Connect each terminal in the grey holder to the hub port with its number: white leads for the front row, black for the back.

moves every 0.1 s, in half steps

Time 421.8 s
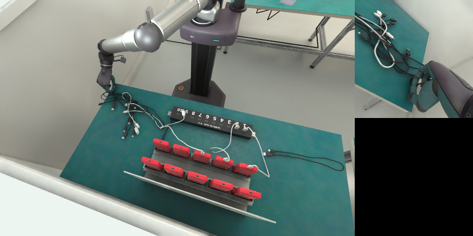C563 R393688394499600491470491405000t518538606i520550608m506545563r490542556l478542551e466600387

Rt501507497i501493496m500500501r499500500
Rt499494505i498508504m500499505r499500503l500500502
Rt498480508i496527508m500499509r500498508l501497505
Rt495473508i496530508m500499508l501497507
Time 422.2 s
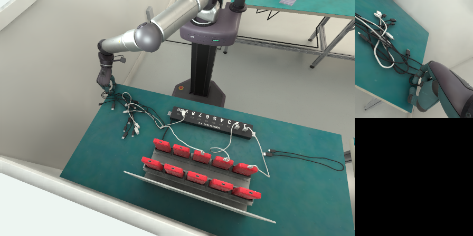C563 R393688393498600491470491405009t516530611i517565614m506543570r490541561l478540555e466599387

Rt499475506i497529504m500500504r500499503
Rt498478503i498520500m500500503r500500502l500500504
Rt499478502i499507499r500500502l500500502
Rt499478501i500499500m500500502
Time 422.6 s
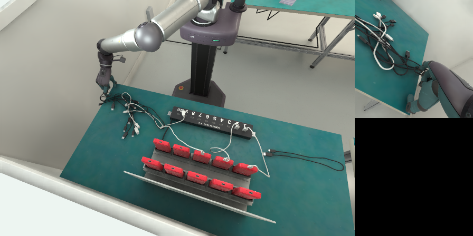C563 R393687393498600491470491405035t514516613i515588616m506543574r490540565l478539560e466599386

R505502514t499479502i500496501r500500502
R508490523t500481501
R507460528i500499500
R506420522498500499500t501487501e505460496
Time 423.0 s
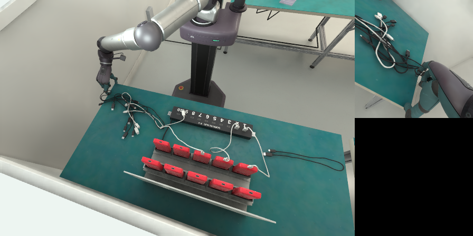C563 R393684396499600492470492405051t513498614i515584617m506543574r490540566l478539560e466598386

R502404511t501501501
R503424502t501510501
Rt501512500
Rt501508500
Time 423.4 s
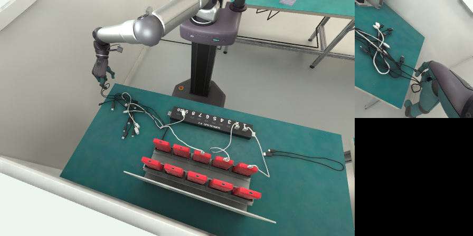C563 R393674396499600491470491405042t515507615i515584616m506543574r490540566l478539560e468592386

Rt500504500
hold
hold
hold
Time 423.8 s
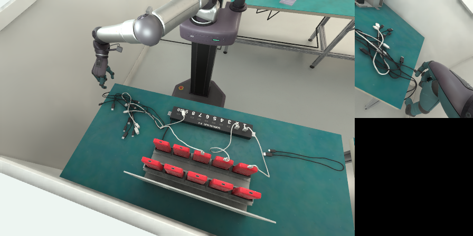C563 R393673396499600491470491405040t515509616i515584616m506543574r490540566l478539560e468591385

hold
hold
hold
hold
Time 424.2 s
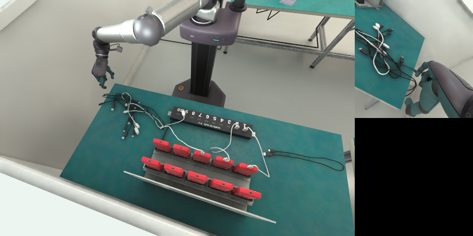C563 R393673396499600491470491405040t515509616i515584616m506543574r490540566l478539560e468591385

hold
R505492479504500515500
R506490455509502529500
R511492428514502542500
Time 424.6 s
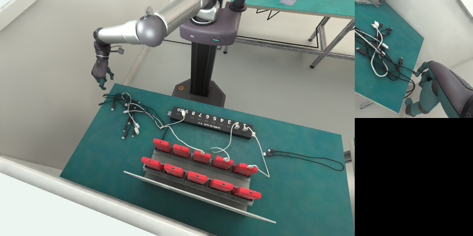C563 R393673393491599493470491405040t515509615i515584616m506543574r490540566l478539560e471591383

R512500412516504549500
R511508404516504552500e623522431
R512514399517504555500e632538436
R512520399517504555500e630552444
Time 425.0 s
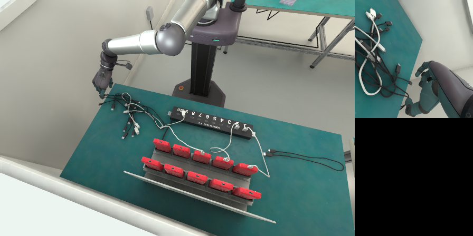C563 R394674378466594502471492405040t515509615i515584616m506543574r490540566l478539560e488593373

R512522399517504555500
R511524404515504553500
R511524411513504549500
R509518437510504537500
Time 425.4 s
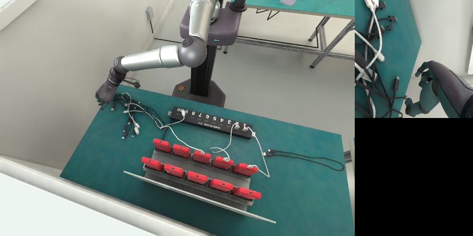C563 R394677364442581511471492405040t515509615i515584616m506543574r490540566l478539560e506601367

R507510463e551546495
hold
hold
hold
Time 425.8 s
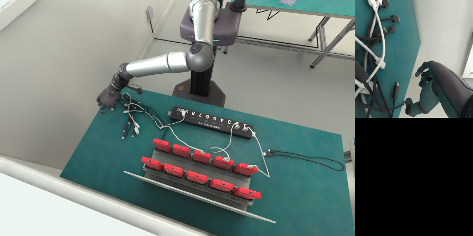C563 R394678361437577513471492405040t515509615i515584616m506543574r490540566l478539560e513607366

hold
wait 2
R498500503
hold
hold
